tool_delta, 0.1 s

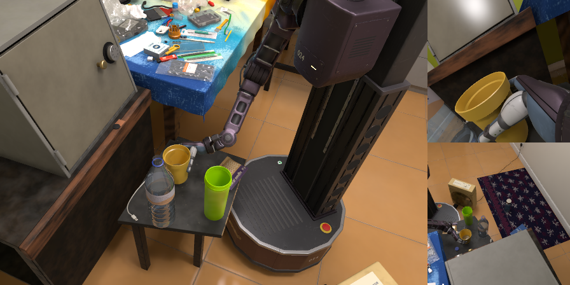R -69 937 759, -53 35 -77, -82 0 57, 81, tips 12 -11 103, 17 83 105, 3 80 106, -11 80 102, -23 90 84. Camera 1041, 5 73 68, 100 -6 0

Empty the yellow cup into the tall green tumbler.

R507500498500500500484t500512503i500498500m501489499r500499500
